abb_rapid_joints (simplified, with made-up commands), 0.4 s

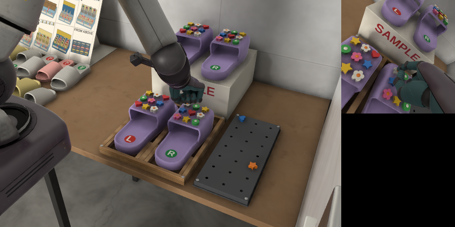R joints 20 41 -16 117 -72 -27 48, 464 -183 97, -5 0 -100, 100 0 -5, 0, tips 32 78 94, 29 110 122, 6 40 64, -10 38 58, -22 38 54. Torso joints 747. Base. Camera -233 -516 656, 71 37 -59, 46 -89 0
MoveAbsJ [19.8,41.1,-15.7,117.4,-71.5,-27.5,47.8], v10, fine, tool0;
g_MoveTo 0.0;
Set_thumb [32.5,77.9,94.1];
Set_index [28.8,110.0,121.8];
Set_middle [5.6,39.9,64.0];
Set_ring [-9.7,37.6,58.3];
Set_little [-22.1,37.5,54.5];
Set_torso [747.3];
Set_base [0.0,0.0,0.0];

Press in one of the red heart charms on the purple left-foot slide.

MoveAbsJ [9.2,39.3,-15.6,123.4,-54.2,-25.0,39.0], v200, fine, tool0;
Set_thumb [32.5,77.8,94.0];
Set_index [28.9,110.0,121.8];
Set_middle [5.7,39.5,64.0];
Set_ring [-9.7,37.6,58.2];
Set_little [-21.8,37.7,54.9];
Set_base [0.0,0.2,0.0];
